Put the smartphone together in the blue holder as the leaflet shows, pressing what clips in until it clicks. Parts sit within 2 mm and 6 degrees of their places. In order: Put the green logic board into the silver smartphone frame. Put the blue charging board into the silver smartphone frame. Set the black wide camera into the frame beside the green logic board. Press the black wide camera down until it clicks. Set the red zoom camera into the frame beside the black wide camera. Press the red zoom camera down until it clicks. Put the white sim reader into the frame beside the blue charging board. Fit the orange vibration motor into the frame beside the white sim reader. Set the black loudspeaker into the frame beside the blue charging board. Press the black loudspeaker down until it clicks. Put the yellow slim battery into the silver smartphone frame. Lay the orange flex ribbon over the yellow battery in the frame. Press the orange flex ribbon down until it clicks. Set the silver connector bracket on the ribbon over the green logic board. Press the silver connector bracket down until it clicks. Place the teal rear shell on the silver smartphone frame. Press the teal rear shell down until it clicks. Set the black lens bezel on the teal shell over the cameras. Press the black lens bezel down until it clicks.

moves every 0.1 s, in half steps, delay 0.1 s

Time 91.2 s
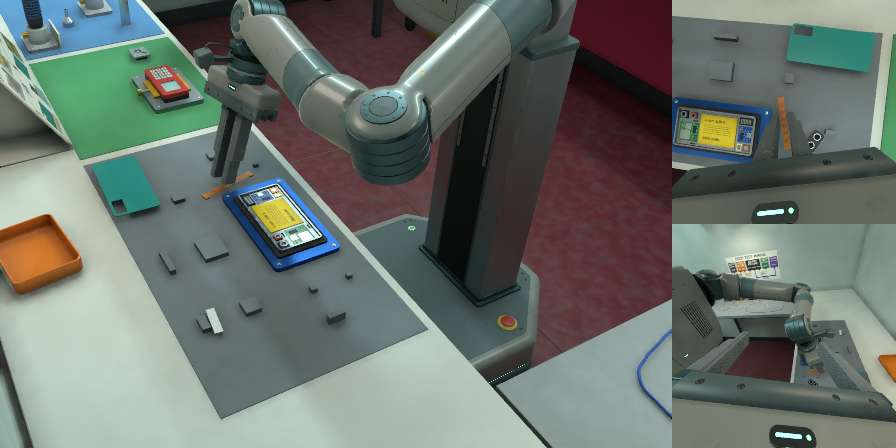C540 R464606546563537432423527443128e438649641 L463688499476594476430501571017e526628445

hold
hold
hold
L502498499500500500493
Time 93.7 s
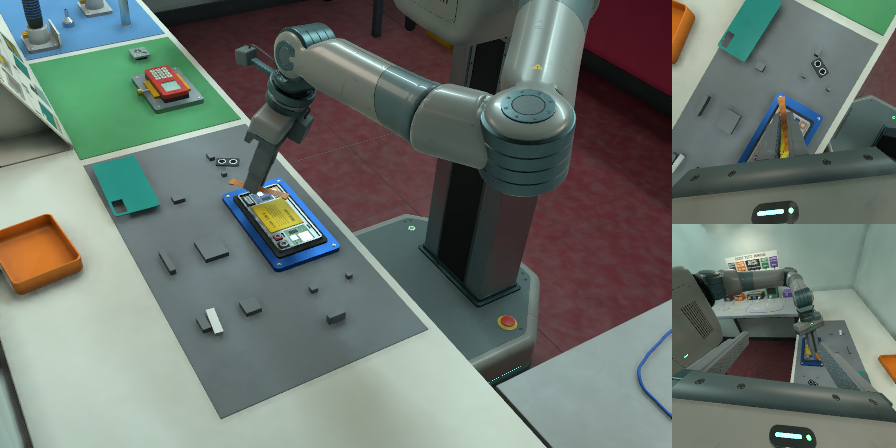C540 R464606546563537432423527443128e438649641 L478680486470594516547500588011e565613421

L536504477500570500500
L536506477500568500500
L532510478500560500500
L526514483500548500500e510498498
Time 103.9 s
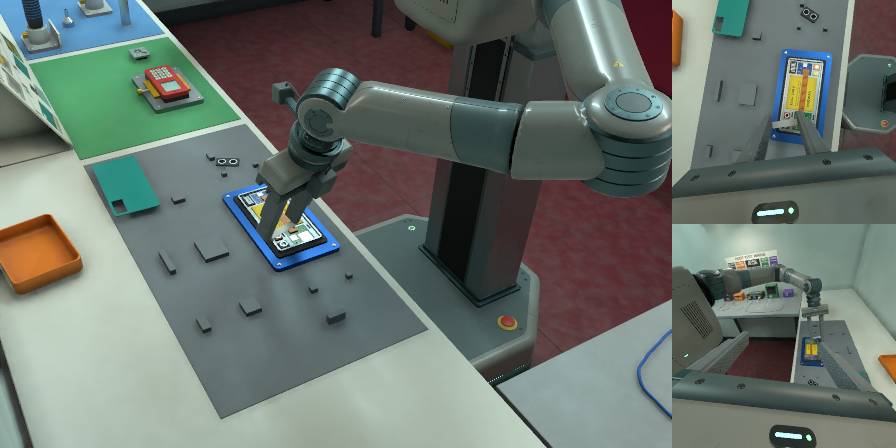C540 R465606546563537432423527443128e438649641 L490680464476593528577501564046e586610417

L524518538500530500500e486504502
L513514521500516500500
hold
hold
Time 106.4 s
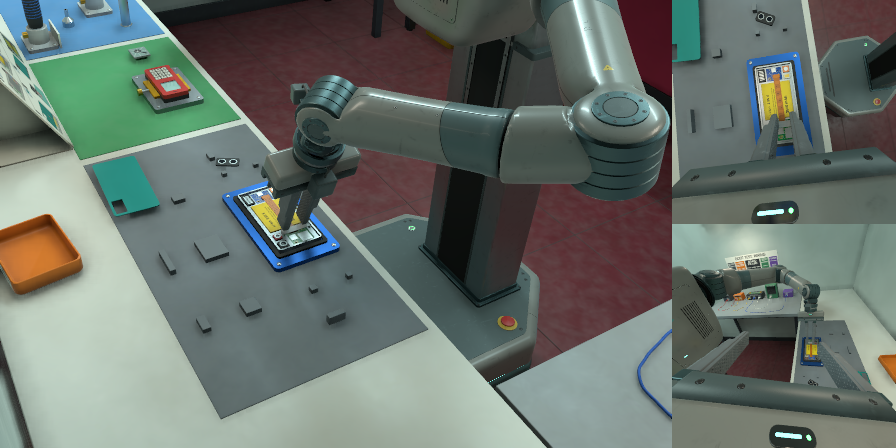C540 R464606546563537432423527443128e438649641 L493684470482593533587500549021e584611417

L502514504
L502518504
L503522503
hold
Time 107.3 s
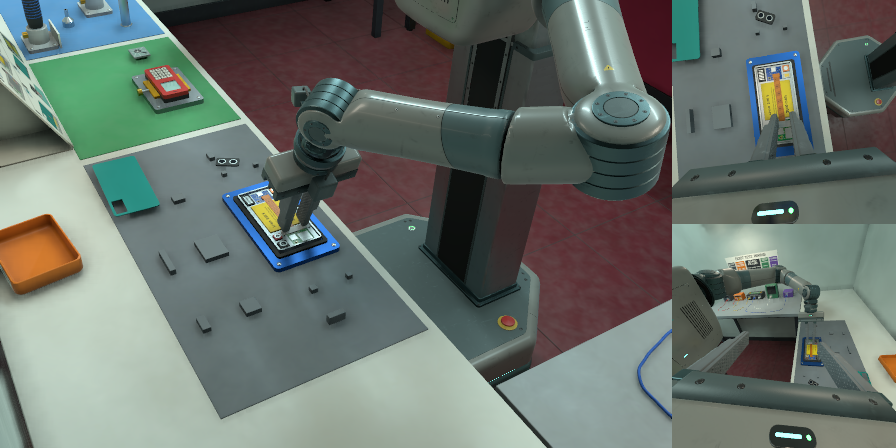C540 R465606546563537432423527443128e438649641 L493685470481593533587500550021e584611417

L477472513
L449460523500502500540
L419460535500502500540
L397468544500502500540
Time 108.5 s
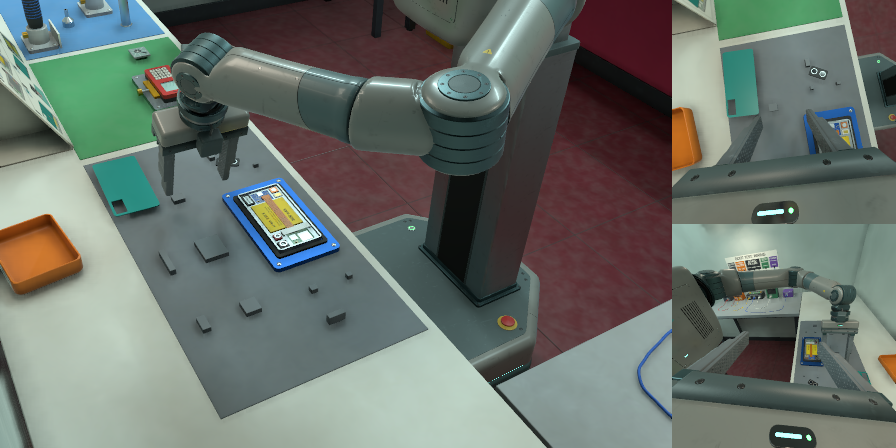C540 R464606546563537432423527443128e438648641 L449678487483592534588499547082e536611432

L378510550501502502500
L383514547
L400522541499502503500
L424526531
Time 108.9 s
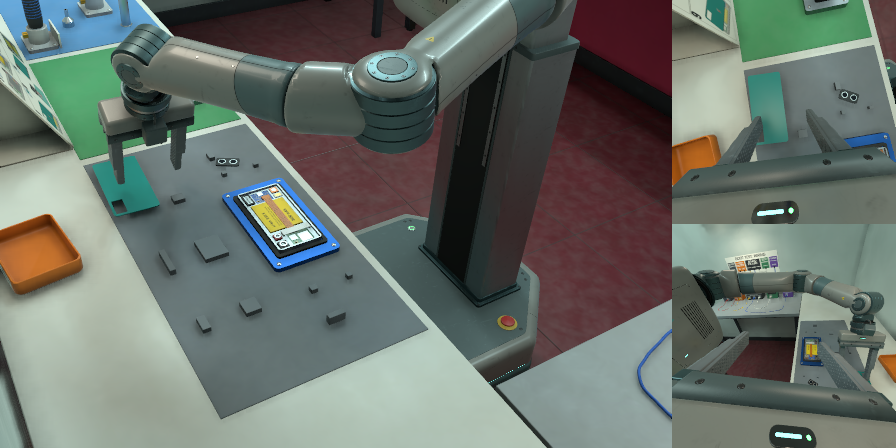C540 R464606546563537432423527443128e438648641 L429680495483592535589499546082e519613446

L454524519
L480518508
L494510500
hold
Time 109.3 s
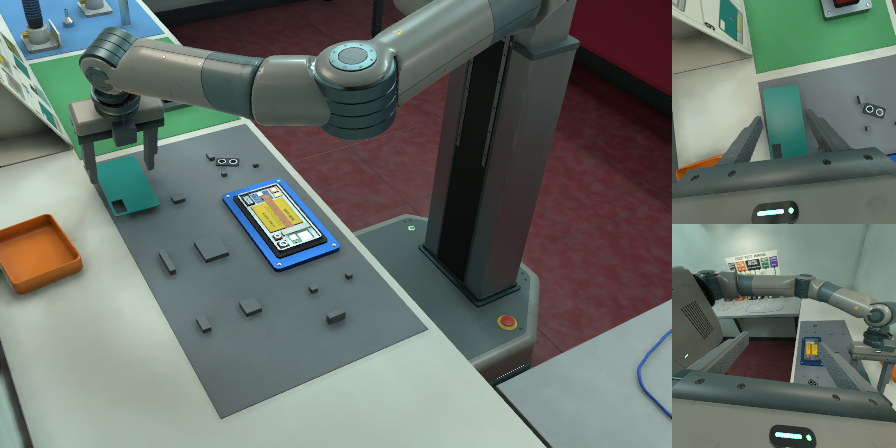C540 R464606546563537432423527443128e438648641 L421683499483592534589500545082e514615451

hold
hold
hold
hold
hold
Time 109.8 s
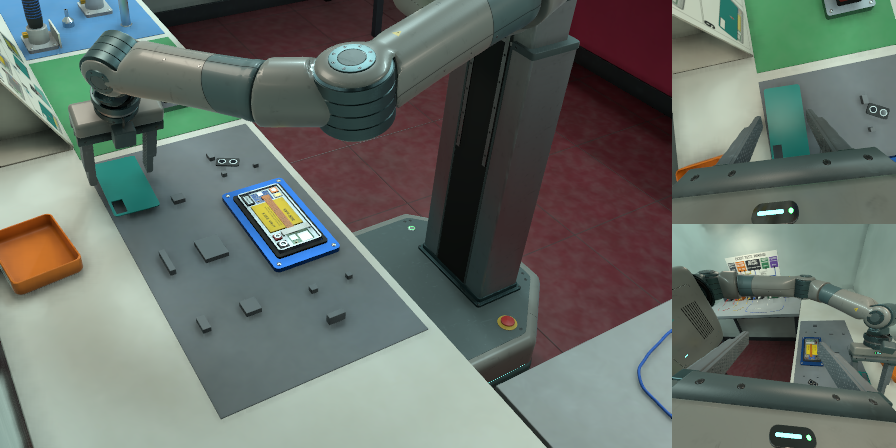C540 R464606546563537432423527443128e438649641 L420684498482592534589500545082e514615451

L506498498
hold
hold
hold
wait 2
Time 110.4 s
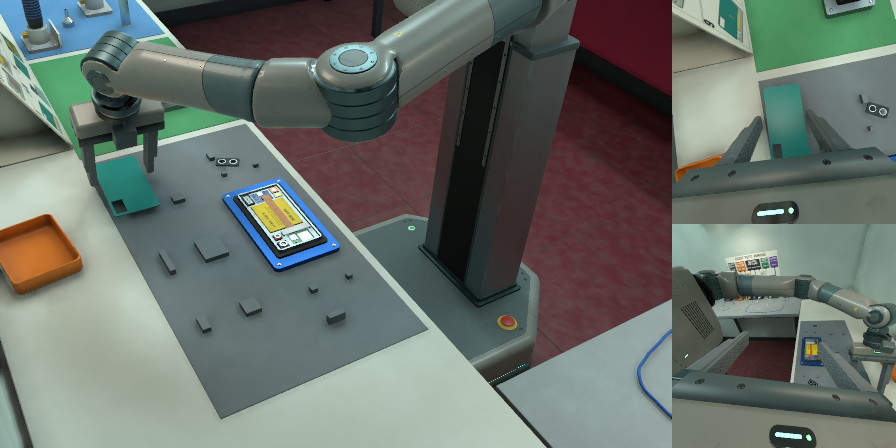C540 R464606546563537432423527443128e438649641 L421684498482592534589500545082e515615451

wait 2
L504508500
L506516500
L506520500
L504516498
hold
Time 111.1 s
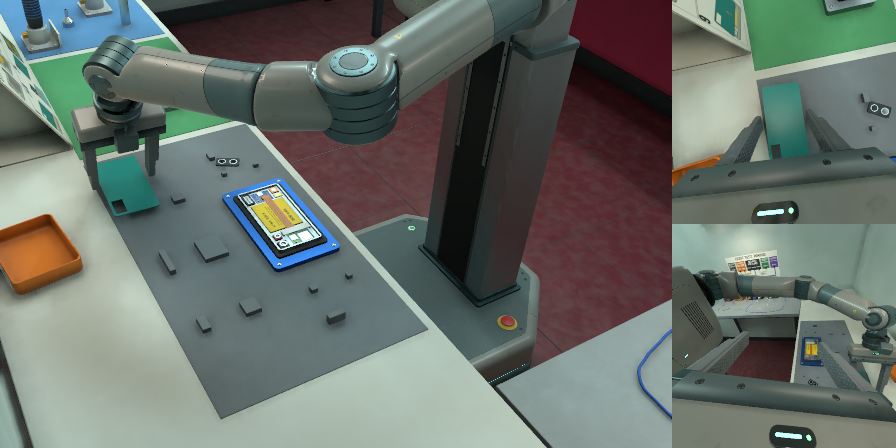C540 R464606546563537432423527443128e438649641 L421687498483592534589500545082e515617451

hold
hold
L503498501500500500489
hold
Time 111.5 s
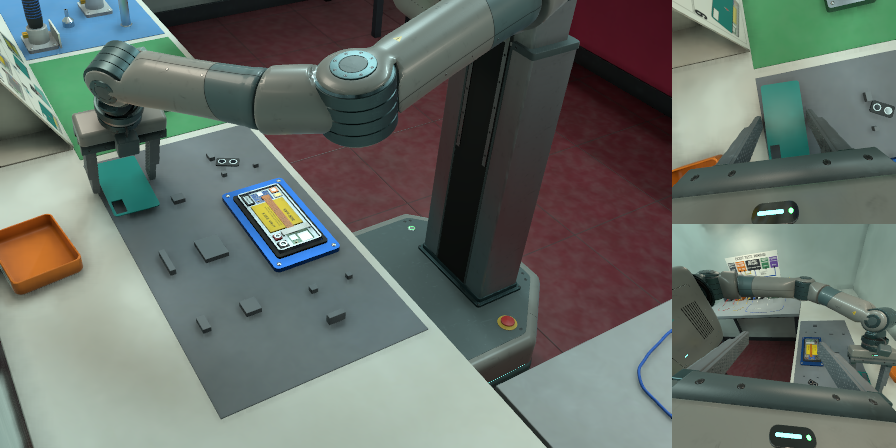C540 R464606546563537432423527443128e438649641 L421687498482592534589500545082e515617451

hold
L502498499
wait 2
L502482499
L508466499
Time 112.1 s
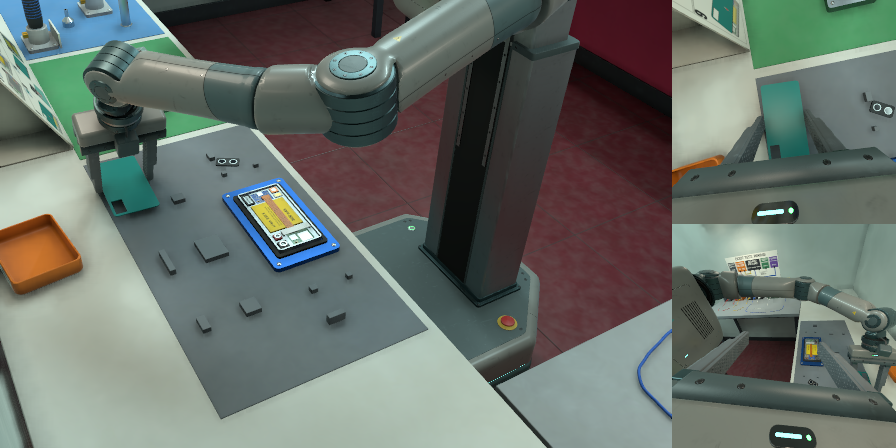C540 R464606546563537432423527443128e438649641 L421687498483592534589500545073e515617451

L529454492
L558454483500498500500
L590462472
L613472465502498499500e590484423
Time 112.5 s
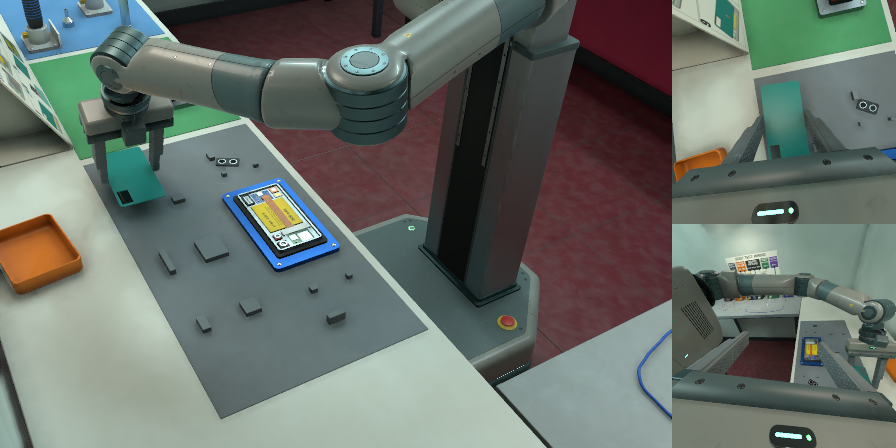C540 R464606546563536432423527443128e438649641 L428680496482592534589500546073e521613444

L626480460502498499500
L632488457502498499500
L634492459
L635496460502498499500
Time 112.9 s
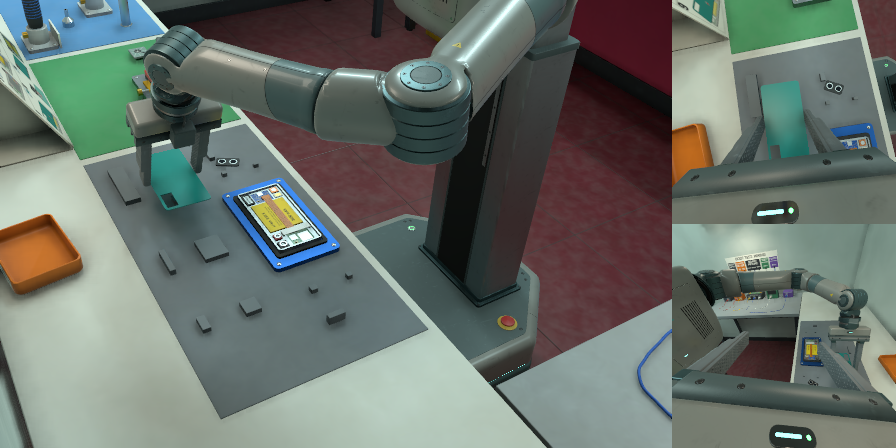C540 R464606546563537432423527443128e438648641 L449678489481592534588501547073e539612431

L635500460
L635504460501498497500
L632510459499498498500
L629514461499498498500
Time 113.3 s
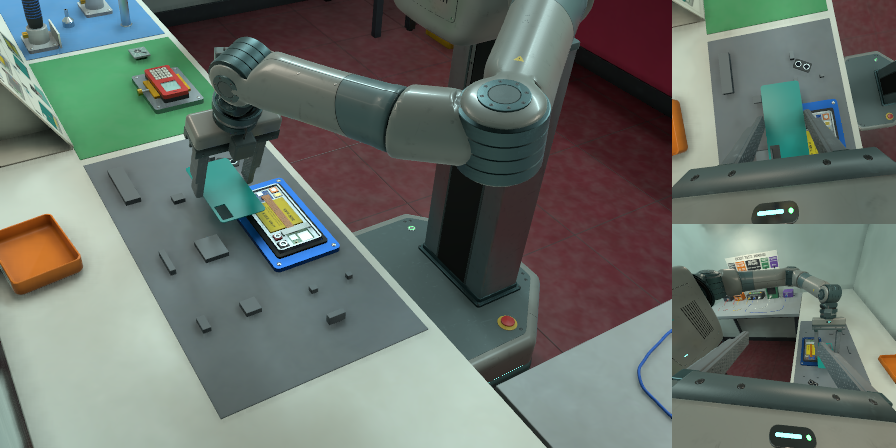C540 R464606546563537432423527443128e438649641 L470678483481592534588501548073e559611422

L610520468e603496473
L587524475
L555524486
L527518493
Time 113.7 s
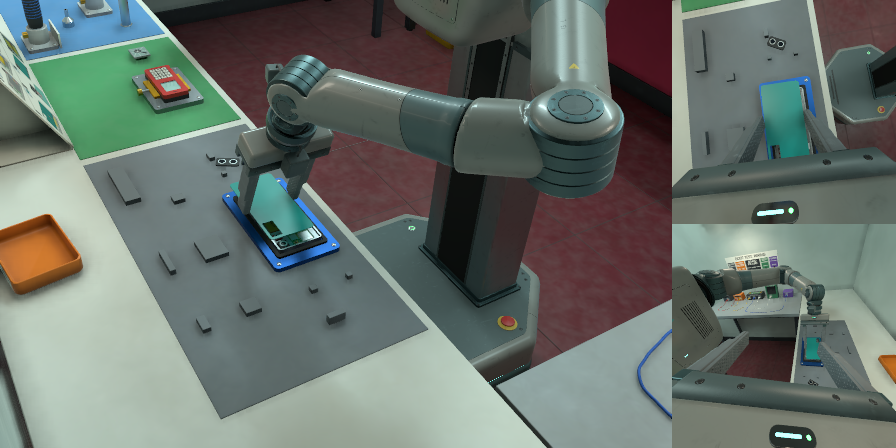C540 R465606546563537432423527443128e438649641 L485682478481592534587501549073e575611418

hold
hold
hold
hold
hold
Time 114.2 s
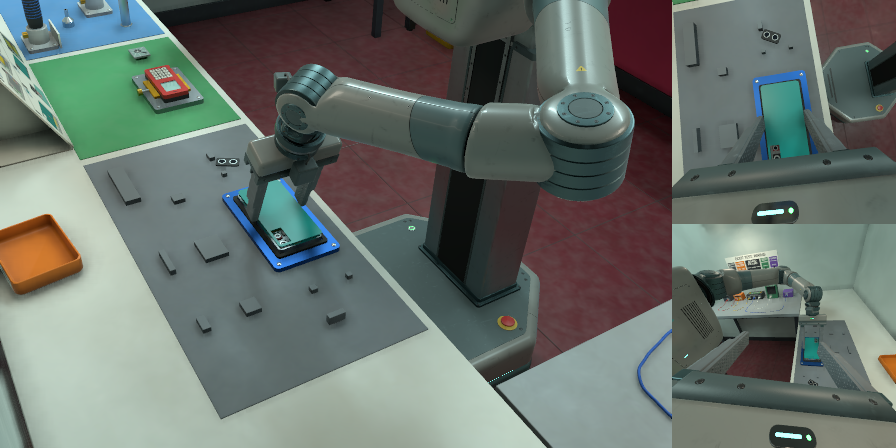C540 R465606546563537432423527443128e438649641 L486684477481592534587500549073e576612418

hold
L499498503
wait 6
L501500502500498500500
L501502502
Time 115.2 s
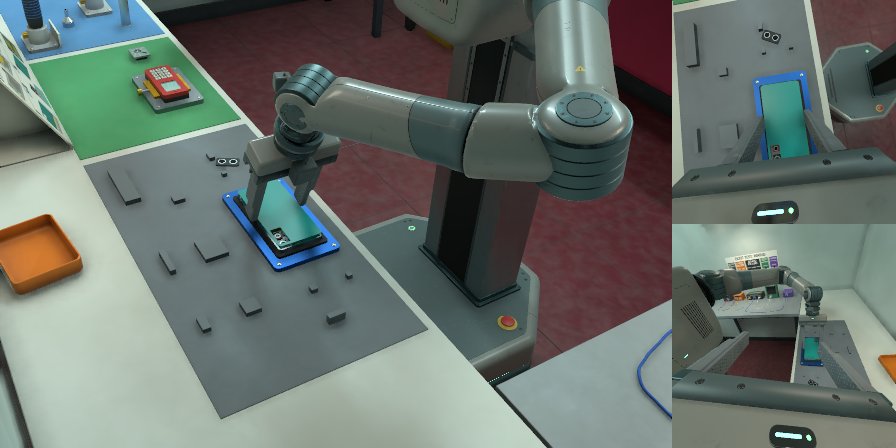C540 R464606546563537432423527443128e438649641 L486684478481592534587500549073e575612418

L503504501
L503504501
hold
L501500502500500500506
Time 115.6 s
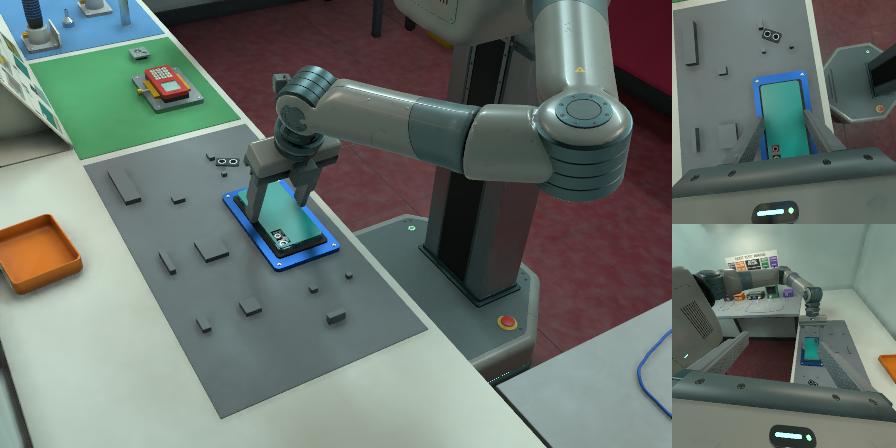C540 R464606546563537432423527443128e438649641 L486685478481592534587500550073e575612419

hold
hold
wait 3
L503494501
L503490501
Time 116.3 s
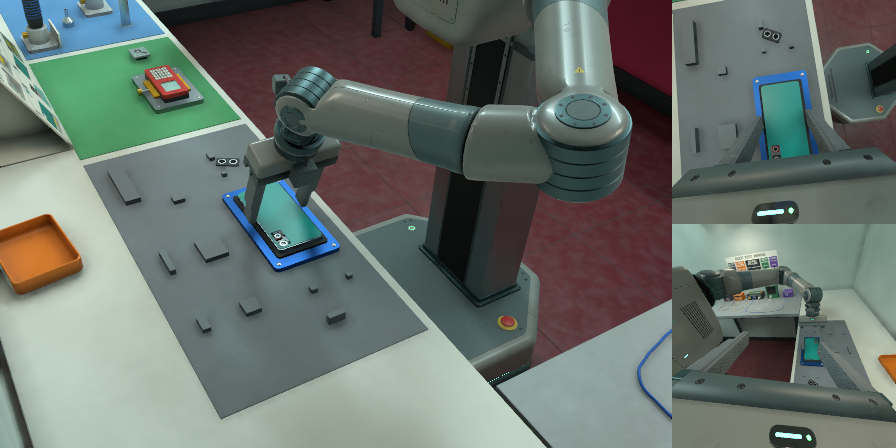C540 R464606546563537432423527443128e438649641 L486685478481592534587500550079e575612419

hold
L500494500500500500469
L501498502
L499500503
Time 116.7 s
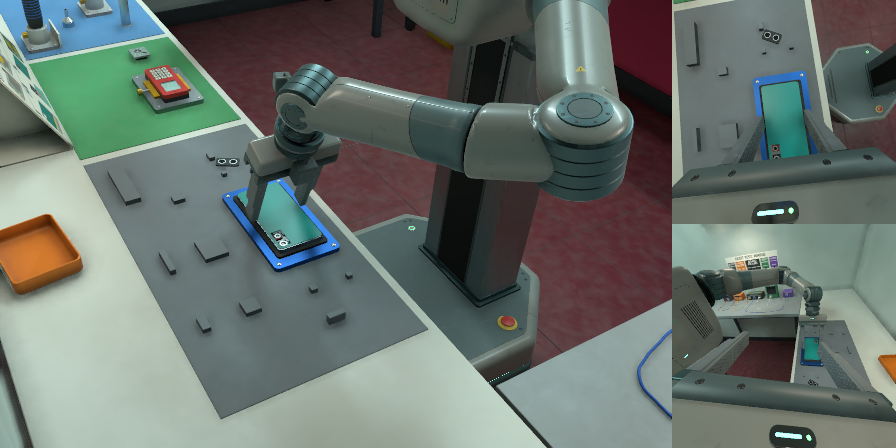C540 R465606546563537432423527443128e438649641 L486684478481592534587500550048e575612418

hold
hold
L501510502
L501520502
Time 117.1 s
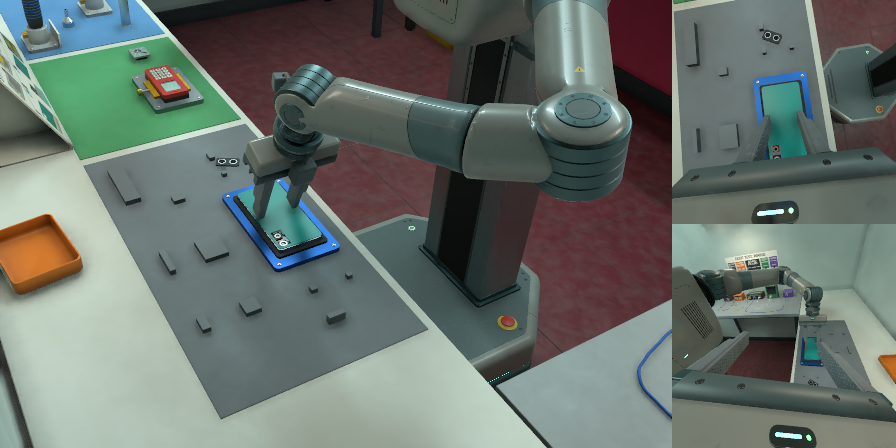C540 R464606546563537432423527443128e438649641 L486684478481592534587500550048e575612419

L503528501
L503538501
L503540501
hold
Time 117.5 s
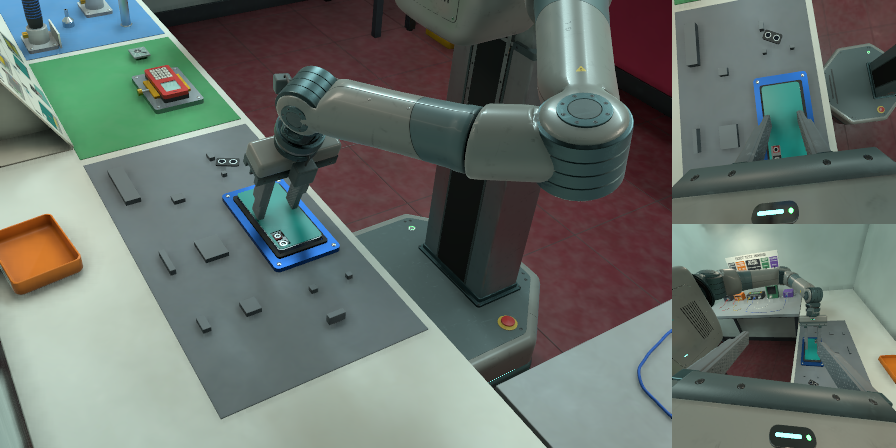C540 R465606546563537432423527443128e438649641 L486685478480592534587500550048e575613419

hold
hold
L503514501
L500490506499498498500
L488476524497484499500
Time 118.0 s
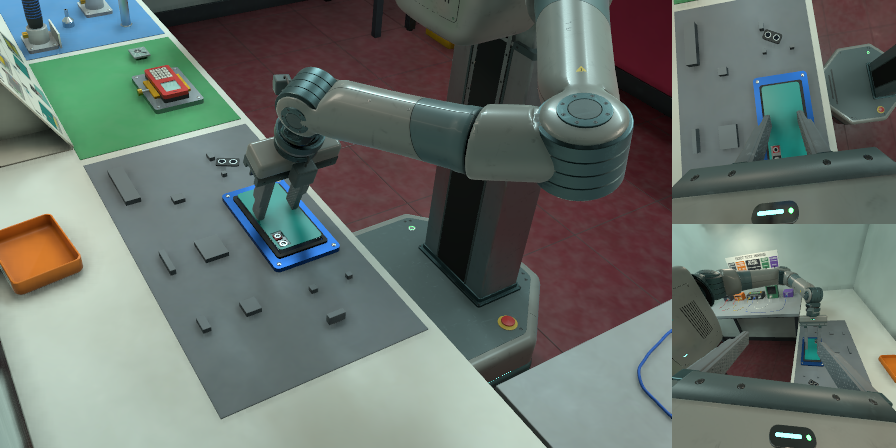C540 R465606546563537432423527443128e438649641 L486684478481592534587500550048e575613419

L473466545497468499483
L459464570497450499500
L450472585497438499500
L442484592497432499500e395506529
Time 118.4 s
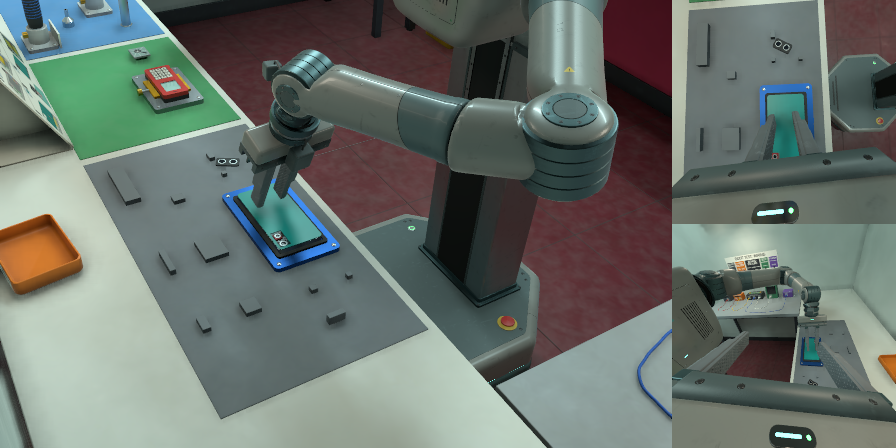C540 R464606546563537432423527443128e438649641 L481680485476593529576500565031e567612420

L439492594497430499500e380512540
L439496594499430498500e373516549
L441500593499428498500e366524563
L442502592499428498500e364528575
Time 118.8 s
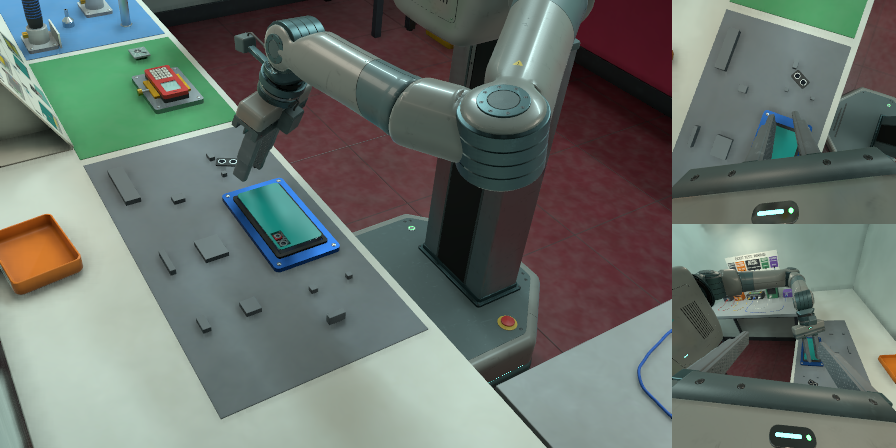C540 R464606546563537432423527443128e438649641 L471679500469594516546500589031e547614427

L446508591499430498500e368534584
L452516580499438498500e386532581
L463522563500450500500
L477522539500468500500
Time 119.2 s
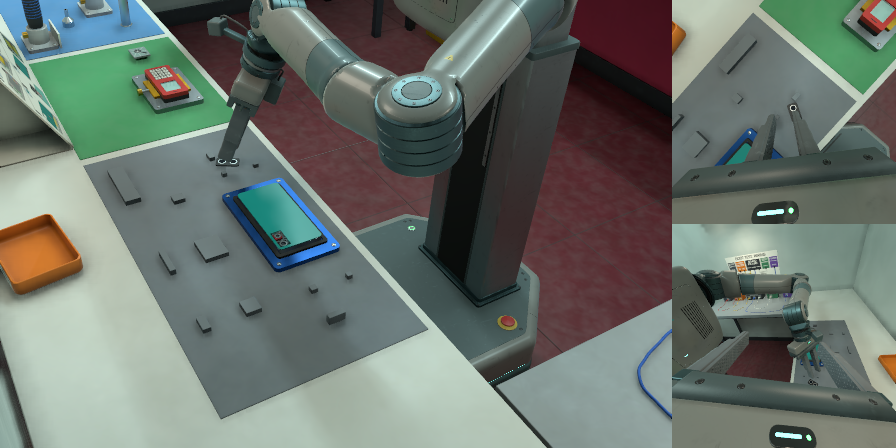C540 R464606546563537432423527443128e438648641 L462681514467594503510500600031e527619440

L490516519
hold
hold
hold
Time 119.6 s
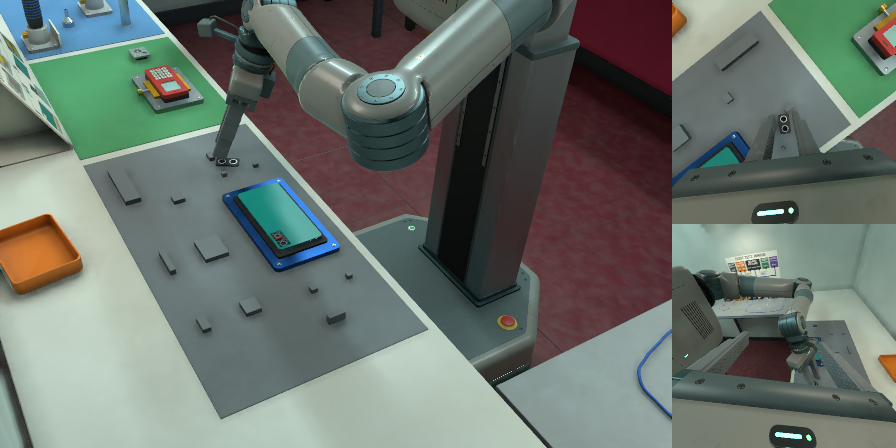C540 R464606546563537432423527443128e438648641 L460684517466594500500500600031e524621444

hold
hold
hold
L504500498
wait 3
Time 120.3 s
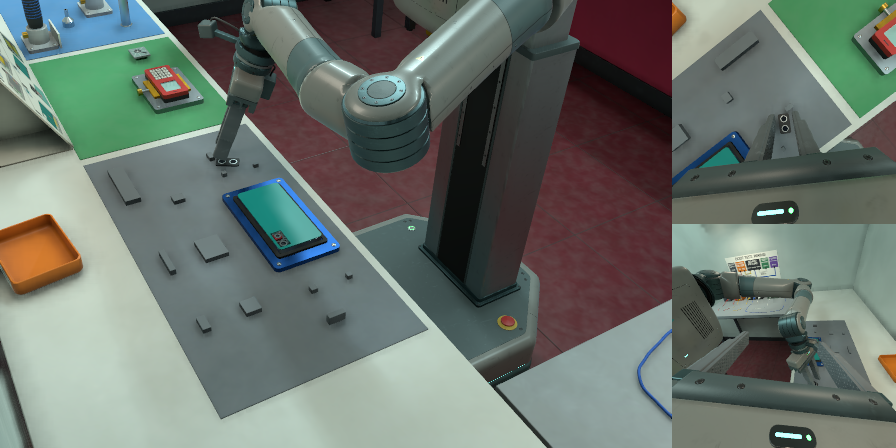C540 R464606546563537432423527443128e438649641 L460684517466594500500500600031e524622443

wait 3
L504514498
L506528498
L506532498
L504522498
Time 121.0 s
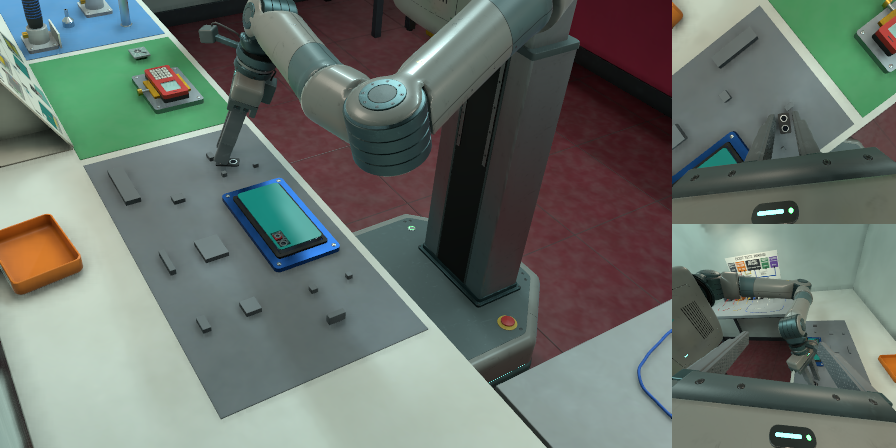C540 R464606546563537432423527443128e438649641 L460688517466594500500500600031e525624443

L502510499
hold
hold
L502498499500500500489
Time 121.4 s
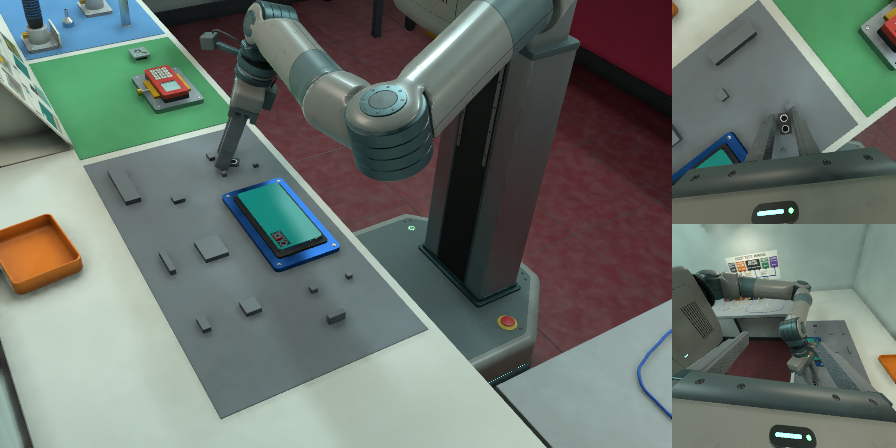C540 R464606546563537432423527443128e438649641 L460689517466594500500500600031e525625443

hold
hold
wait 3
L503478501
L505456496500502500500
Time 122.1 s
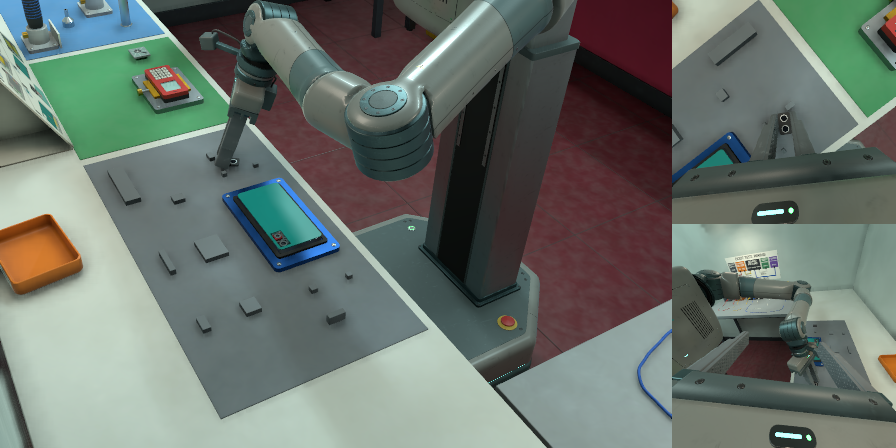C540 R464606546563537432423527443128e438649641 L460689517466594500500500600022e525624443

L515444474500514500500
L529448445500530500500
L545460413500548500500e603450417
L557472391500562500500e634454409
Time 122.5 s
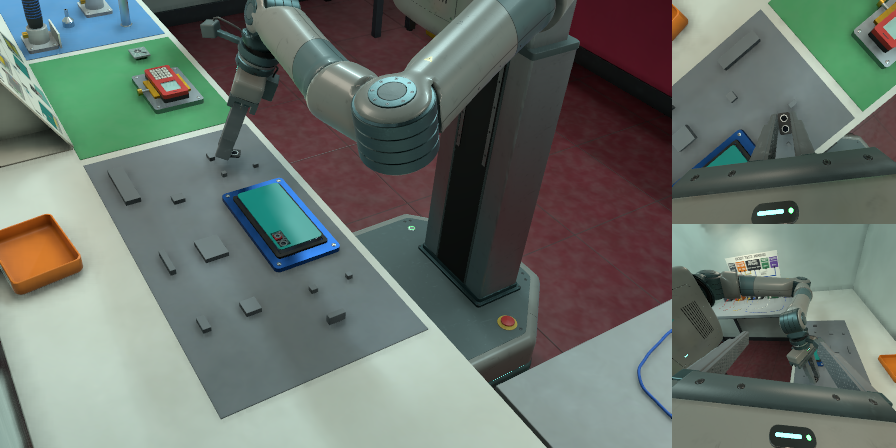C540 R464606546563536432423527443128e438649641 L463681512467594503510500600022e533618436

L563482378500568500500e649458414
L566488374500570500500e653464425
L566494374501572502500e648468440
L566498374501572502500
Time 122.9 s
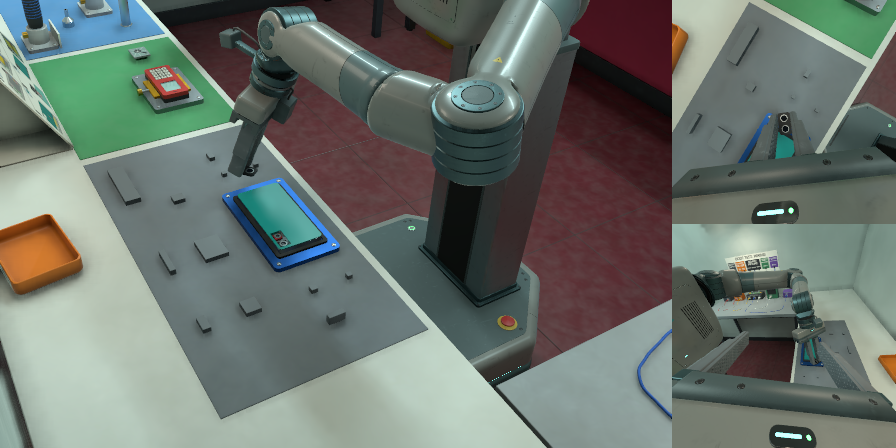C540 R464606546563537432423527443128e438649641 L473678492470594515545500589022e557611423

L567504373500572500500
L566508376500570500500
L558516392500562500500
L545522415500550500500
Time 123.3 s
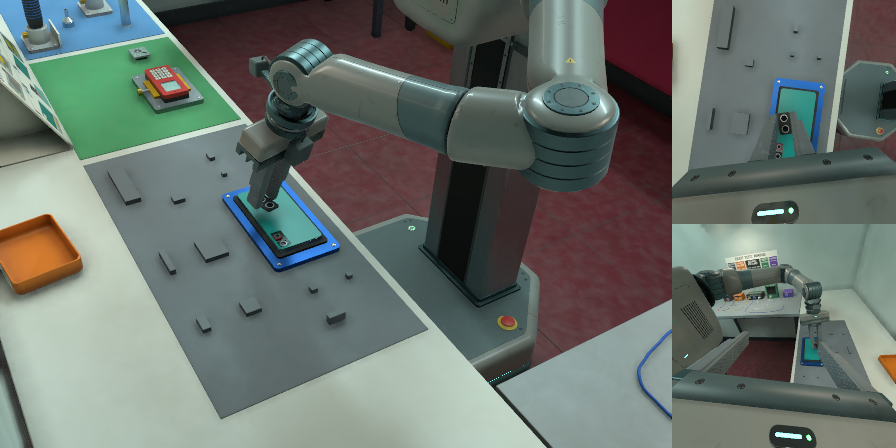C540 R465606546563537432423527443128e438649641 L483679472478594526576500565022e576609418

L530522447500532500500
L515516474
hold
L502502499
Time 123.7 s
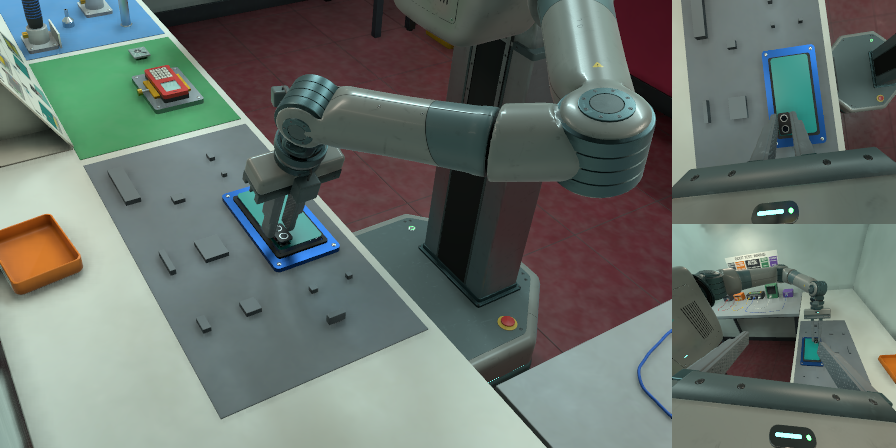C540 R464606546563537432423527443128e438649641 L488683463483594530587500550022e580610418

hold
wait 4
L500498504
hold
hold
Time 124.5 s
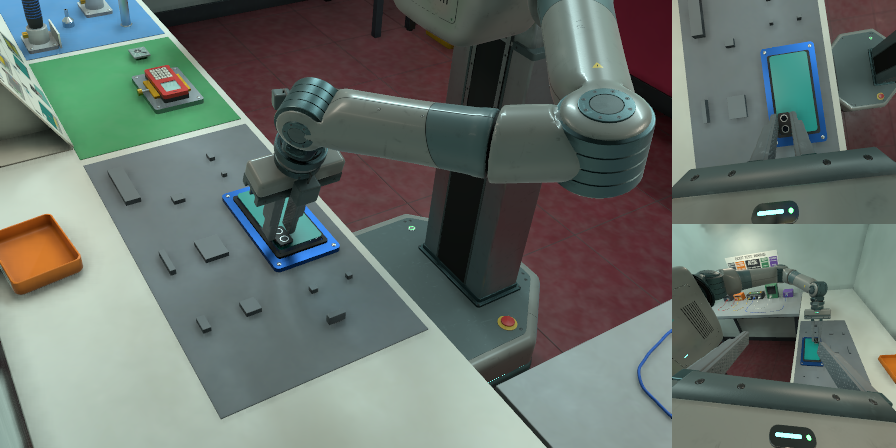C540 R465606546563537432423527443128e438649641 L488683463483594530587500550022e580610418

hold
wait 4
L501500502500502500500
L501502502
L501504502
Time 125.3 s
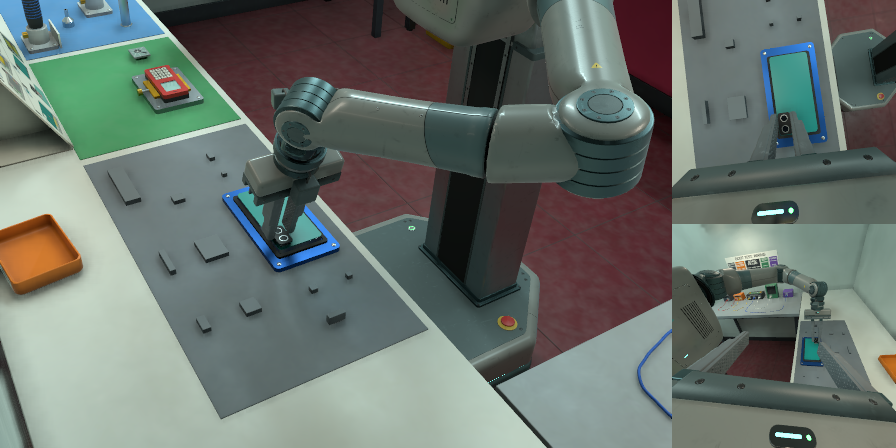C540 R465606546563537432423527443128e438649641 L488683463483594530587500549022e580610418

L501504502
hold
L501500502498500501506
hold
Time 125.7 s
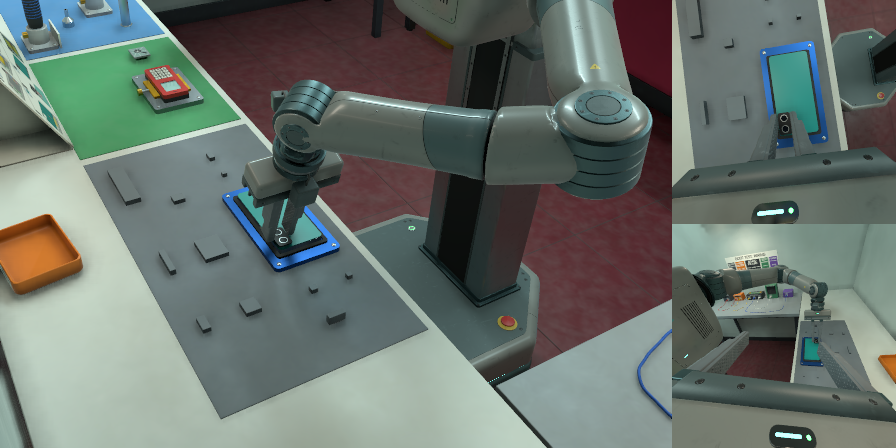C540 R465606546563537432423527443128e438649641 L488684463484594530587500549028e580610418

hold
L501498502500500500500
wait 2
L501494502
L501490502
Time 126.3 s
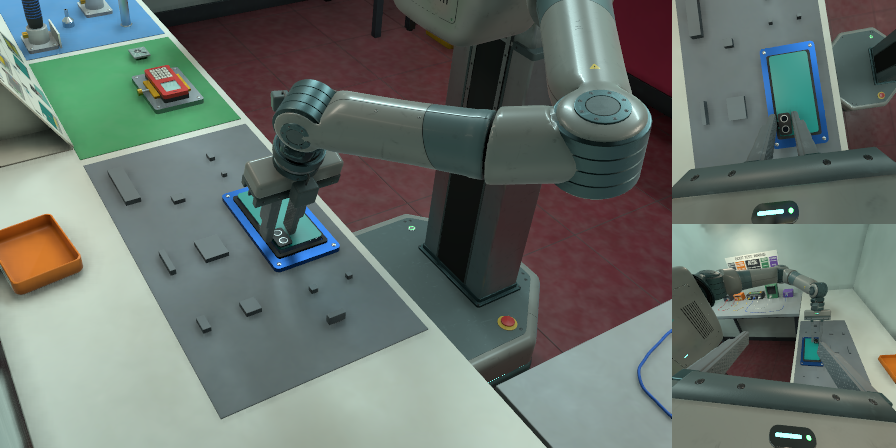C540 R464606546563537432423527443128e438649641 L488684463484594529587500549028e579610418

hold
L503494501500500500472
L501498502
hold
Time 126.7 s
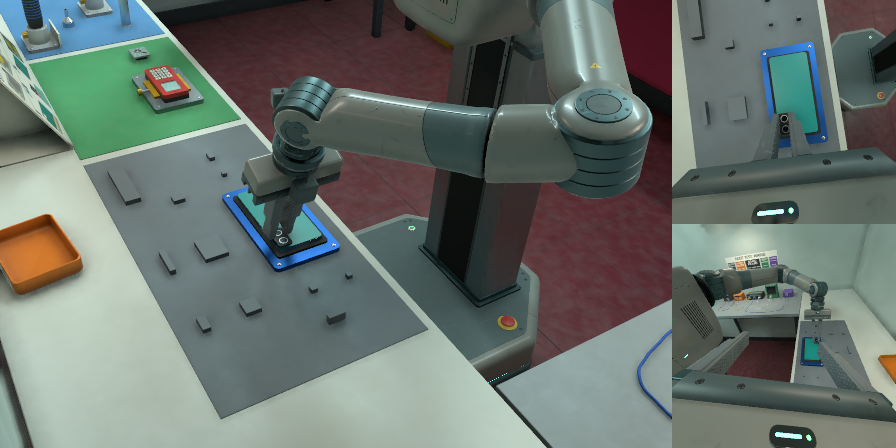C540 R465606546563537432423527443128e438649641 L488683463484594529587500549000e579610418

L500500504
hold
L502508504
L501516502
